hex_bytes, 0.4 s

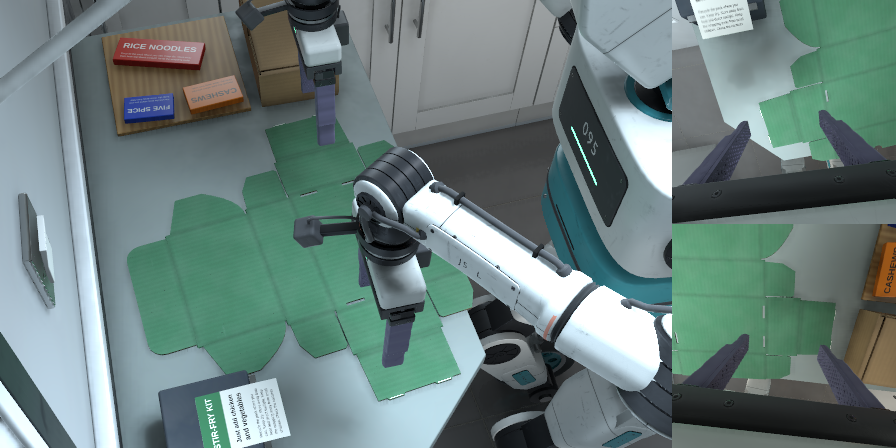R -26 885 854, 2 100 -3, -23 4 97, 100. L 55 881 508, 0 100 3, -23 -3 97, 100. Base. Camera 1931, 0 81 59, 100 0 0

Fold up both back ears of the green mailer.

B408F8B028617F8706C1F9D7864B317A180F713C1F800800800
